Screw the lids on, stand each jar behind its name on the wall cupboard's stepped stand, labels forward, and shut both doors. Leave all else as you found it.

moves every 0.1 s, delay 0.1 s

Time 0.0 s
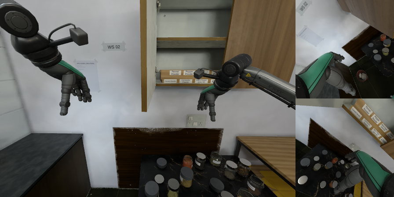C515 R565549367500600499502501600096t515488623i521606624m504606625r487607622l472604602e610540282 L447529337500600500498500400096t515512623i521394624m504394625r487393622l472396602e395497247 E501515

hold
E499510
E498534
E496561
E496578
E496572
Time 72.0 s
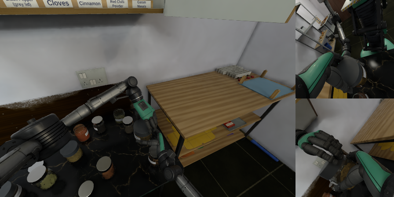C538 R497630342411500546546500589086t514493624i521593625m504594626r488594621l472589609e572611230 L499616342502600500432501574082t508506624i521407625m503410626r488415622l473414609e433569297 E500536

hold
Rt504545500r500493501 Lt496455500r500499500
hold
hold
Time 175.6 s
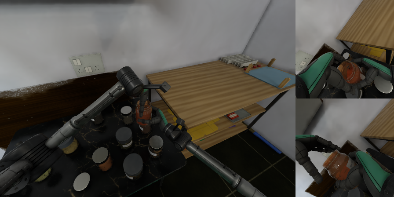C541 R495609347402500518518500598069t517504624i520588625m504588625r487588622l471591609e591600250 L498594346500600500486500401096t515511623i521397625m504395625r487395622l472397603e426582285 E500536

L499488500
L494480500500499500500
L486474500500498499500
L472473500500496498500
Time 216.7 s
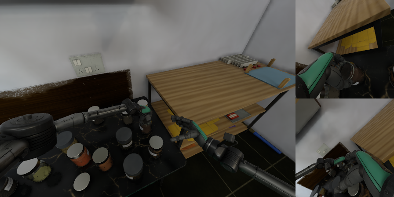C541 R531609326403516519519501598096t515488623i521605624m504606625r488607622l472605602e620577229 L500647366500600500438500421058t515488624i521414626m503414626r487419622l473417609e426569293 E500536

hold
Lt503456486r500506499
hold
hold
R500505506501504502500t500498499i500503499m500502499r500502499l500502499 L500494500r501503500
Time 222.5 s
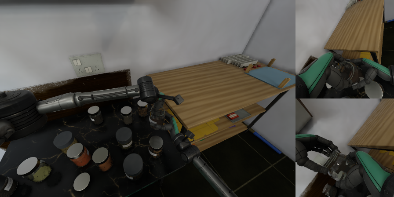C541 R513619347409500542542500591071t516503624i521589625m504589625r488590622l472591608e583607231 L516604346500600500461500408060t514490624i521415626m503414626r487422622l473420609e423553298 E500536

Lt500501500i500498500m500498500r500497500l500497500
Lt500501500i500498500m500498500r500497500l500497500
Lt500505500i500494500m500495500r500493500l500494500
Lt500511500i500490500m500490500r500487500l500489498
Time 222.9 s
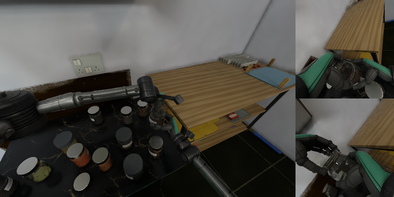C541 R513619347409500542542500591071t516503624i521589625m504589625r488590622l472591609e583607231 L516603346500600500461500408065t515492624i521412626m503412626r487419622l472416610e423553298 E500536

Lt500514500i500486500m500486500r500484500l500487496
Lt500514499i500485497m501484498r501484500l500488495
Li500491498m501490499l500491496
Li500497499m500497500r500494500
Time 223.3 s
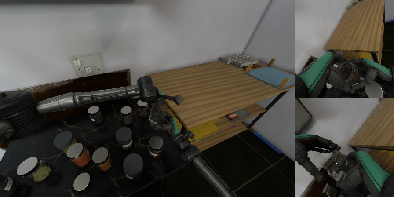C541 R513619347409500542542500591071t516503624i521589625m504589625r488590622l472591609e583607231 L516603346500600500461500408096t514509624i522394624m504394625r487399622l472401605e423553298 E500536

Li499502501m500502501
Li499504501
Lm500502500
Rt500547490l501498501 L500499499
L500498499
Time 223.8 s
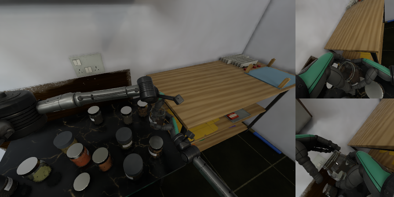C541 R513619347409500542542500591071t516503624i521589625m504589625r488590622l472591609e583607231 L516603346500600500461500408096t515511623i521396625m504395625r487396622l473399604e423553298 E500536

L500494500
L499488500
L494480499501498499500
L488474497502495498500e487488497
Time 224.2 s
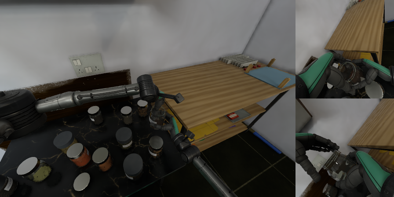C541 R513619347409500542542500591071t516503624i521589625m504589625r488590622l472591609e583607231 L516601346500600500461500408096t515511623i521396624m504396625r487396622l473399604e423552298 E500536

R504498499501498500500 L477476493503490496500e477490492
R510496498501496500500 L466482489504486495500e470495487
R520494497500492500500 L456497483505481494500e463503480
R527490496500489500500 L451511479505477494500
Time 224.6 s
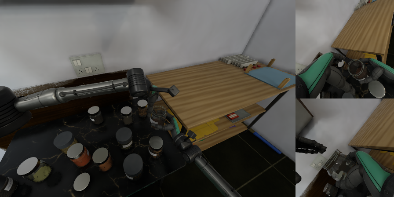C541 R515618347408500540540499592071t516503624i521589625m504589625r488590622l472591609e587605233 L507592344505600505473506404096t515511623i521396624m504396625r487396622l473399604e414549295 E500536

R532487496500487500500 L451524475503476495500
R532488495500487500500 L453532472501476497500
R526490496500490500500 L455536469500476498500
R517493497500493500500 L457538468500477499500
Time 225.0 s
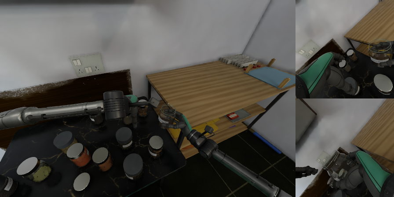C541 R526614344403500524524500597071t516503624i521589625m504589625r488590622l473591609e608589242 L487600334510599513506512401096t515511623i521396624m504396625r487396622l473399604e400554284 E500536

R508496498 L458538466498478501500e484512478
L459538465497478501500e486509480
L459537465497478502500
L460537465497479502500
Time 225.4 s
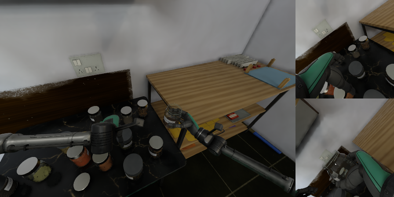C541 R531613343402499518518500598071t516503624i521589625m504589625r488590622l473591609e614583245 L472613323507599514534511407096t515511623i521396624m504396625r487396622l473399604e392559274 E500536

L460536465496481502500
L460536465495483502500
L458536466495485502500
L457535468496486501500
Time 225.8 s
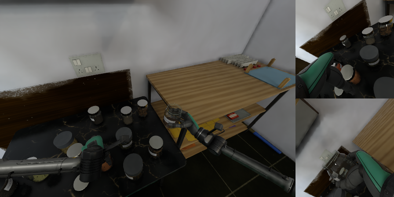C541 R531612343402499518518500598071t516503624i521589625m504589625r488590622l473591609e613583245 L453630307501600510561507421096t515511623i521396624m504396625r487396622l473399604e387563264 E500536

L456536472496488501500
L456536477496490500500e487489477
Rt499547491r501493500l502499500 L458533482496492500500
L463527488497494499500
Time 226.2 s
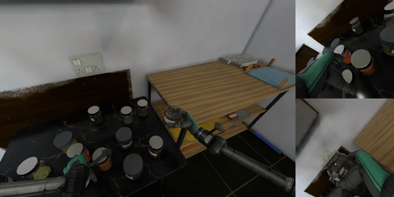C541 R531612343402499518518500598071t516503624i521589625m504589625r488590622l473591609e613583245 L435645295499600504574503433096t515511623i521396624m504396625r487396622l473399604e381561253 E500536

L473520492498496499500
L482513495499497500500
Rl499499501 L492506497
hold
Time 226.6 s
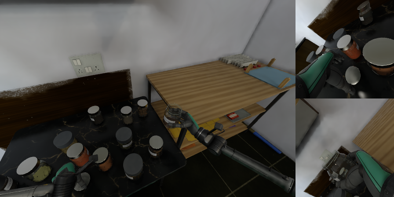C541 R531612343402499518518500598071t516503624i521589625m504589625r488590622l474591608e614583245 L423654291500600501578501438096t515511623i521396624m504396625r487396622l473399604e378558247 E500536

L500500500
R500499500
Rl499497501
hold
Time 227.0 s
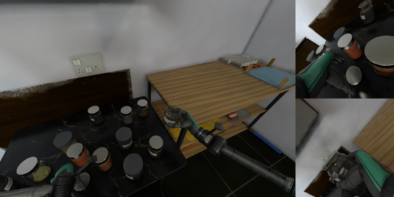C541 R531612343402499518518500598071t514503624i521589625m504589625r488590622l473592608e613583245 L422654291500600501579501438096t515511623i521396624m504396625r487396622l473399604e378558247 E500536

hold
R500496500e500497500 L500496501e500498497
R500490500t502547491e500490500 L500490501e500494492
R500481500e500481500 L500483500e500488489
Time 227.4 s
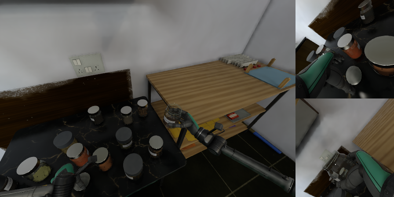C541 R531612343402499518518500598071t514503624i521589625m504589625r488590622l473591608e613583245 L422654291500600501579501438096t515511623i521396624m504396625r487396622l473399604e378558247 E500536

R500475499e500475500 L500477499e500484487
R500471499e501472500 L500472499e500480487
R500473499e501473500 L500473500e500480489
R500476500e500476500 L500477500e501481491
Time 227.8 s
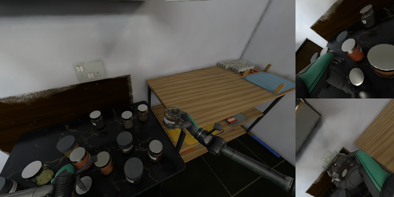C539 R531611347402499518518500598071t514503624i521589625m504589625r488590622l473591609e614582248 L423654294500600501579501438096t515511623i521396624m504396625r487396622l473399604e378560245 E500536

R500478500e499477500 L500479500e501482492
R500479500t503547491l498498501e499477500 L500479500e501482492
R500479500e499477500 L500479499e501482492
R500480500e499477500 L500479499e501483493
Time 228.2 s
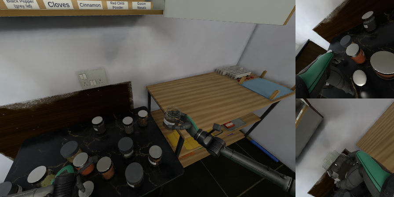C538 R531611349402499518518500598071t514503624i521589625m504589625r488590622l473591609e613581250 L422654297500600501579501438096t515511623i521396624m504396625r487396622l473399604e379561244 E500536

R500479500l500499500e499477500 L500479500e501483493
R500480500e499478500 L500480500e502484492
R500484500e498479501 L500484499e503487491
R500490499e497484501 L500491499e503493491
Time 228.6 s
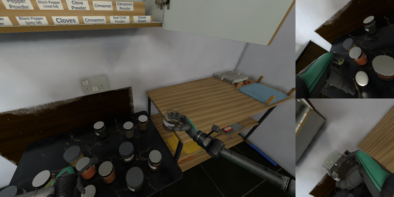C537 R531613352402499518518500598071t516503624i521589625m504589625r488590622l473591609e613583253 L422655299500600501579501438096t515511623i521396624m504396625r487396622l473399604e379565243 E500536

R500497499 Le502499493
hold
hold
hold
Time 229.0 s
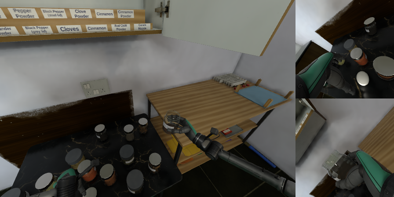C536 R531616352402500518518500598071t517503624i521589625m504589625r488590622l473590609e612584255 L422658300500600501579501438096t515511623i521396624m504396625r487396622l473399604e380569242 E500536

hold
Rt499548490l499501500
hold
hold
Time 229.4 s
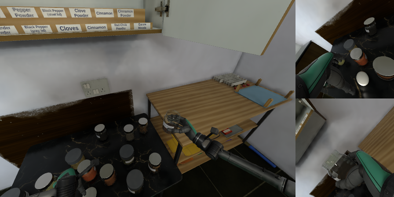C536 R531616352402499518518500598071t517503624i521589625m504589625r488590622l473591609e612583254 L423658300500600501579501438096t515511623i521396624m504396625r487396622l473399604e380569242 E500536

hold
hold
hold
L500505500
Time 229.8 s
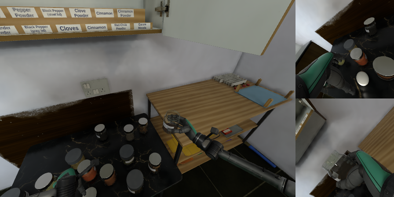C536 R531616352402500518518500598071t515503624i521589625m504589625r488590622l472592608e612583254 L423658300500600501579501438096t515511623i521396624m504396625r487396622l473399604e380569242 E500536

L500513500
L501520499499501500500
L500522499
Rt502547491 L500520500
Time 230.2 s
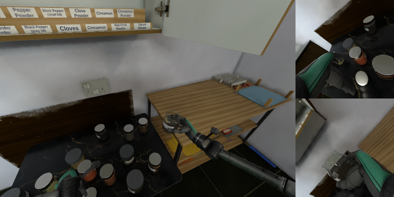C536 R531616352402500518518500598071t515503624i521589625m504589625r488590622l472592608e612583254 L423662300500600500579500438096t515511623i521396624m504396625r487396622l473399604e381572242 E500536

L500517499
L500509499
L500503499
hold
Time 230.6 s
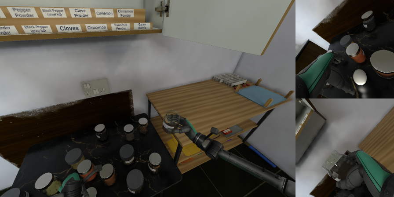C536 R531616352402500518518500598071t515503624i521589625m504589625r488590622l472592608e612583254 L423669300500600500578500438096t515511623i521396624m504396625r487396622l473399604e384575242 E500536

hold
L500505500
L501512500
L502523499
L502531499
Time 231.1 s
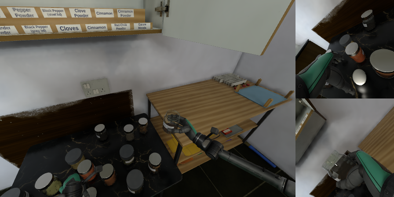C536 R531615352402500518518500598071t515503624i521589625m504589625r488590622l472592608e612583254 L423672300500600500578500438096t515511623i521396624m504396625r487396622l473399604e384577242 E500536

L502536499500500499500
L501538500
L500539499
L500538499
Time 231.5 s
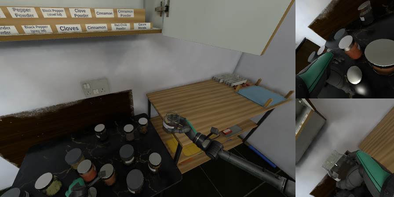C536 R531615352402500518518500598071t515503624i521589625m504589625r488590622l472592608e612583254 L424686299501600500578499438096t515511623i521396624m504396625r487396622l473399604e390585242 E500536

L500534499e517517505
Rt503547491r500493500 L500528500
L500518501
L500510500
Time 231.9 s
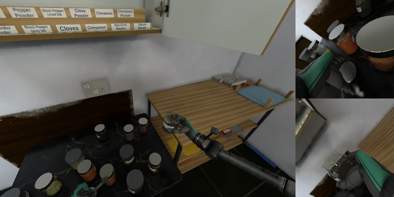C536 R531615352402500518518500598071t515503624i521589625m504589625r488590622l472592608e612583254 L424701299500600500578499438096t515511623i521396624m504396625r487396622l473399604e397593243 E500536

L500504500
hold
hold
hold
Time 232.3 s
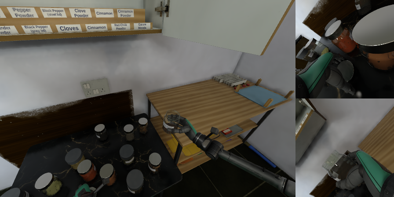C536 R531615352402500518518500598071t515503624i521589625m504589625r487590622l472592608e612583254 L424704299501600500578499438096t515511623i521396624m504396625r487396622l473399604e399594243 E500536

hold
hold
L499499500
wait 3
Lt500496501i500509501m500506500r500505500l500505502
Lt500491501i500514501m500511500r500510500l500509504
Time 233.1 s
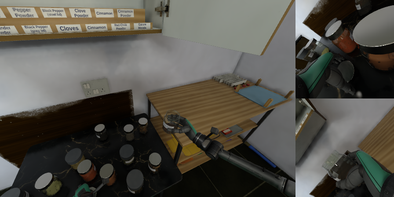C536 R531615352402500518518500598071t515503624i521589625m504589625r487590622l472592608e612583254 L424704299500600500578500438096t515511623i521396624m504396625r487396622l473399604e399594243 E500536

Lt500489501i500514501m500512500r500511500l500511504
Lt500489500i500512500m500512500r500511500l499511502
Lt500490500i500511500m500512500r500511500l499504500
Lt500499500i500499500m500503500r500507500l500500499
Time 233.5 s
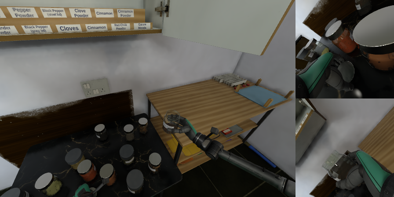C536 R531615352402499518518500598071t515503624i521589625m504589625r487590622l472592608e612583254 L424704299500600500578500438072t515499625i521413626m504410625r487408622l473414610e399594243 E500536

Lt501484501i500506500m500501500
Lt502466497i500516499m500504499
Lt503454492i500524497m500510498
Lt503457492i499526497m500512498
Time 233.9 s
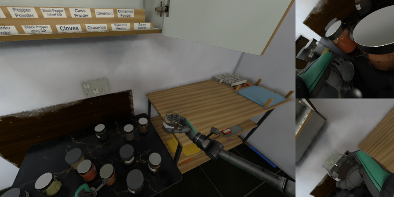C536 R531615352402499518518500598071t515503624i521589625m504589625r487590622l472592608e612583254 L424704299500600500578500438067t515495625i521413626m504412625r487415622l473414609e399594243 E500536

Lt503457490i499530495m501516497r500504500l500503500
hold
hold
Li498529496m500515498
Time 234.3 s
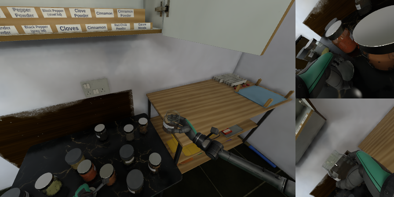C536 R531615352402500518518500598071t515503624i521589625m504589625r487590622l472592608e612583254 L424704299500600500578500438065t515493625i522413625m504413625r487418622l473417609e399594243 E500536

hold
R497501498500501499500 L500496500
R492504495500502499500 L500491500
R483510488500505500500 L500481500
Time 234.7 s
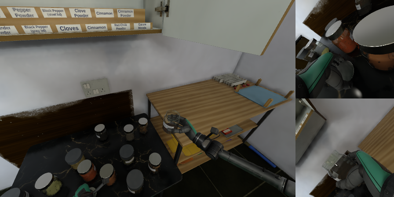C536 R530616352402500518518499598071t515503624i521589625m504589625r487590622l472592608e612584254 L424703299500600500578500438065t515493625i521413625m504413625r487419622l473417609e399594243 E500536

R474516481500509500500l500501500 L501471499
R468520475500512500500 L500460499
R467521473500513500500 L500452499e477475499
R473518476500512500500 L502447501e478473501
